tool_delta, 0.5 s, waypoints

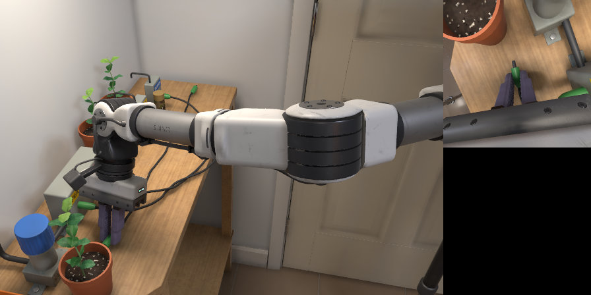R -205 605 531, -13 93 -34, -92 1 38, 13. Camera 626, 0 60 80, 100 0 0

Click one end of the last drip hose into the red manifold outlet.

R492493444474502565488
